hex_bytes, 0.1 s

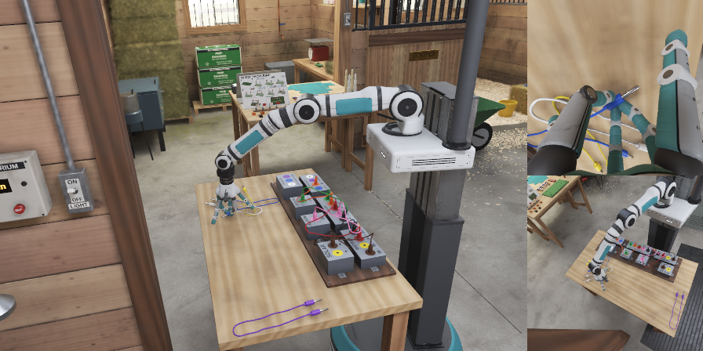R -196 878 1521, 0 100 0, -58 0 81, 10, tips 0 -13 145, 101 -33 139, 6 11 145, -7 11 145, -100 -32 140. Base. Camera 891, -2 42 91, 100 5 0

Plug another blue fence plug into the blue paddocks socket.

7FF7FD71F800800800E73800800800800800800800800800800800800800800800800800800
